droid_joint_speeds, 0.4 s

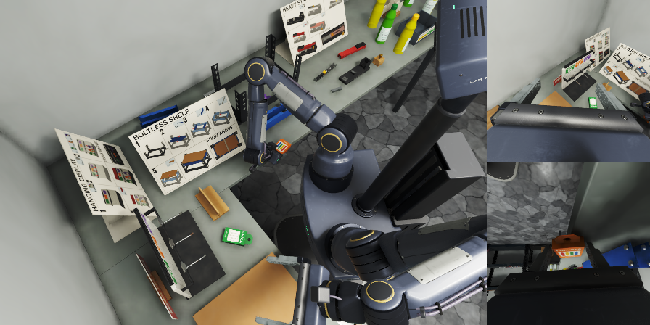R joints 36 60 22 122 100 -79 20, 225 -341 21, -51 -49 -71, 70 -72 0, 68. L joints 20 -35 1 122 29 43 121, 357 278 478, 83 -25 -50, -29 -96 0, 110. Torso joints 575. Base. Camera 392 352 1149, -1 -50 -87, -100 8 -3

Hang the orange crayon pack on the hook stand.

[0.00, 0.00, -0.01, 0.00, -0.01, 0.00, 0.01, 0.52, 0.00, 0.00, 0.00, 0.00, 0.00, 0.00, 0.00, 0.00, 0.000, 0.000, 0.000, 0.000]
